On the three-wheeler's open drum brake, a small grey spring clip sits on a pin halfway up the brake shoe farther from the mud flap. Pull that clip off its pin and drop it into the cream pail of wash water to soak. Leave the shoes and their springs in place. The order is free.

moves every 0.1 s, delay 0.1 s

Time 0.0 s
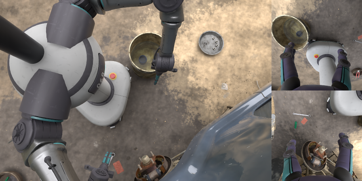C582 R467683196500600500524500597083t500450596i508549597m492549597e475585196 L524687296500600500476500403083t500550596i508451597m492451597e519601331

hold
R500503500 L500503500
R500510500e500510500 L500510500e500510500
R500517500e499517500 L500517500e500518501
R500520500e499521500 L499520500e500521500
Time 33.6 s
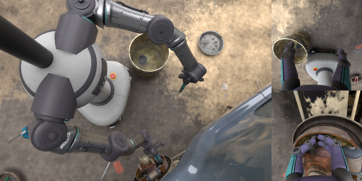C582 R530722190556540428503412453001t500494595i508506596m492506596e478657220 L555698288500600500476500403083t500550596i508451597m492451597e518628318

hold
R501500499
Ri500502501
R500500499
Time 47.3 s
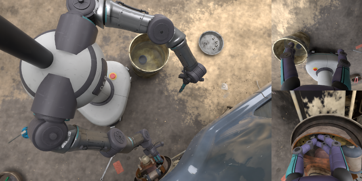C582 R530722190557536426499410456000t500495595i508507597m492502595e476660223 L555698288500600500476500403083t500550596i508451597m492451597e518628318

hold
R500498498t500505498m500498500
Rt500505498i500497499m500497499
Rt500506497i500496498m500496498
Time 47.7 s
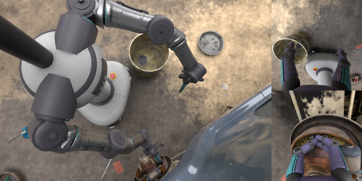C582 R530722190557536426499410456000t500497594i508503595m492502595e476660222 L555698288500600500476500403083t500550596i508451597m492451597e518628318

Rt500507497i500495498m500495498
Rt500508496m500494497
Rt500508496i500495498
R500500502t500505497i500497498m500496498
R499500504t500497500i500503500m500503500
R499500505502501501500t500490502i500509501m500510501
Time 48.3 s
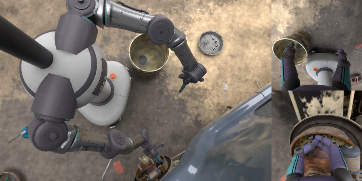C582 R530722190557535426499410456000t500499594i508502595m492501595e476659222 L555698288500600500476500403083t500550596i508451597m492451597e518628318

R499501505504501501500t500489502i500510502m500510502
R499501504503501501500
R500502502t500494501i500504501
Rm500502500
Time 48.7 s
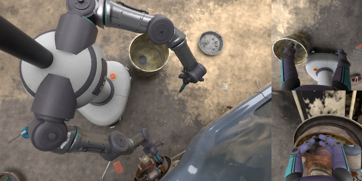C582 R530722192556539427499412453010t500489596i508511597m492510597e477658221 L555698288500600500476500403083t500550596i508451597m492451597e518628318

R500501500t500499500
hold
hold
R500500499
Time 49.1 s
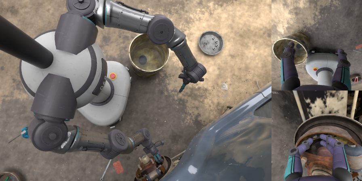C582 R530723192556539427499412453014t500487596i508512597m492512597e477659222 L555698288500600500476500403083t500550596i508451597m492451597e518628318

R501500497
R502500497
R502500498
R501500498
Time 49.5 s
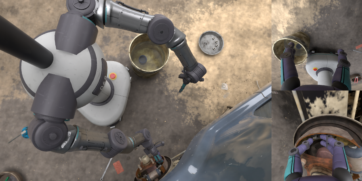C582 R531723191556539427499412453014t500487596i508512597m492512597e477660223 L555698288500600500476500403083t500550596i508451597m492451597e518628318

R500500498
R500500499
hold
hold
Rt500502500i500498500m500498500
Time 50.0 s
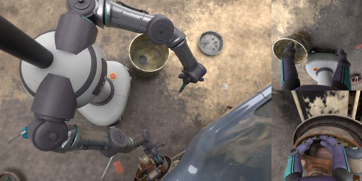C582 R531723190556539427499412453014t500487596i508512597m492512597e476660223 L555698288500600500476500403083t500550596i508451597m492451597e518628318

Rt500505500i500495500m500495500
hold
Rt500499500i500495500m500495500
Ri500499500m500495500
Rm500495500
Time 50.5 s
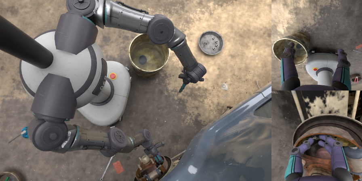C582 R531723190556539427499412453010t500487596i508511597m492507597e476660223 L555698288500600500476500403083t500550596i508451597m492451597e518628318

Rt500502500i500498500
Rt500506498i500495498m500498498
Rt500509497i500493498m500497498
Ri500492497m500498498
Rm500498499
hold
